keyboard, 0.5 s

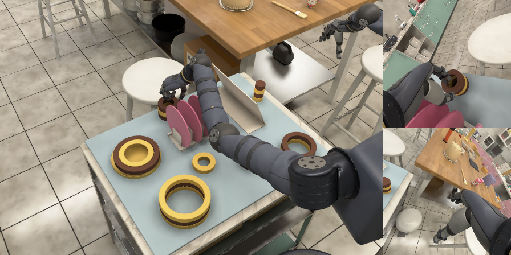R 532 866 1210, 0 100 0, -31 0 95, 96, tips 15 -12 123, 21 106 124, 4 106 125, -13 107 122, -28 104 102. L -65 1020 1091, 0 100 0, 97 0 -23, 29, tips 15 -25 124, 24 -69 125, 6 -69 125, -10 -40 66, -22 -39 59. Base. Camera 1128, 0 74 67, 100 0 0

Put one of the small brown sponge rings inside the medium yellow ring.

L> d3 f26 s1 x10 thumb 0 -6 0 index 0 5 0 middle 0 4 0
